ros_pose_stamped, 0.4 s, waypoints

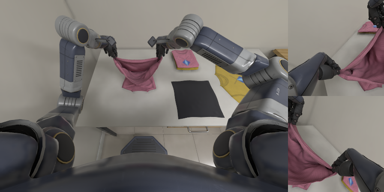R 553 -83 1062, 15 4 -99, 96 25 15, 0, tips 14 43 125, 21 50 126, 6 51 126, -12 47 122, -28 49 109. L 554 164 1062, 14 -4 -99, -95 27 -15, 0, tips 16 -45 125, 23 -54 127, 3 -47 125, -12 -47 122, -28 -49 109. Base. Head 0 60. Camera 101 0 1409, 50 0 -87, 0 -100 0
right_pose: {position: {x: 0.5534, y: -0.0832, z: 1.0621}, orientation: {x: 0.608, y: 0.790, z: 0.060, w: 0.048}}
right_gripper: {position: 0.0000}
right_thumb: {thumb_x: 0.0142, thumb_y: 0.0427, thumb_z: 0.1251}
right_index: {index_x: 0.0213, index_y: 0.0501, index_z: 0.1256}
right_middle: {middle_x: 0.0060, middle_y: 0.0515, middle_z: 0.1263}
right_ring: {ring_x: -0.0125, ring_y: 0.0467, ring_z: 0.1219}
right_little: {little_x: -0.0281, little_y: 0.0493, little_z: 0.1092}
left_pose: {position: {x: 0.5542, y: 0.1638, z: 1.0622}, orientation: {x: -0.603, y: 0.794, z: -0.058, w: 0.046}}
left_gripper: {position: 0.0000}
left_thumb: {thumb_x: 0.0156, thumb_y: -0.0450, thumb_z: 0.1249}
left_index: {index_x: 0.0227, index_y: -0.0544, index_z: 0.1269}
left_middle: {middle_x: 0.0032, middle_y: -0.0473, middle_z: 0.1248}
left_ring: {ring_x: -0.0123, ring_y: -0.0468, ring_z: 0.1219}
left_little: {little_x: -0.0280, little_y: -0.0491, little_z: 0.1094}
base: {forward: 0.0000, left: 0.0000, turn_left: 0.000}
head: {pan: -0.002, tilt: 1.048}

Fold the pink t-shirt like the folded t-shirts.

right_pose: {position: {x: 0.5409, y: -0.0827, z: 1.1228}, orientation: {x: 0.589, y: 0.799, z: 0.096, w: 0.065}}
right_thumb: {thumb_x: 0.0200, thumb_y: 0.0800, thumb_z: 0.1051}
right_index: {index_x: 0.0192, index_y: 0.0301, index_z: 0.1152}
right_middle: {middle_x: 0.0044, middle_y: 0.0396, middle_z: 0.1194}
right_little: {little_x: -0.0279, little_y: 0.0499, little_z: 0.1091}
left_pose: {position: {x: 0.5413, y: 0.1632, z: 1.1220}, orientation: {x: -0.585, y: 0.803, z: -0.094, w: 0.064}}
left_thumb: {thumb_x: 0.0194, thumb_y: -0.0814, thumb_z: 0.1052}
left_index: {index_x: 0.0186, index_y: -0.0310, index_z: 0.1165}
left_middle: {middle_x: 0.0052, middle_y: -0.0367, middle_z: 0.1200}
left_ring: {ring_x: -0.0123, ring_y: -0.0467, ring_z: 0.1219}
left_little: {little_x: -0.0280, little_y: -0.0490, little_z: 0.1094}
base: {forward: -0.0003, left: 0.0000, turn_left: 0.000}
head: {pan: 0.000, tilt: 1.046}
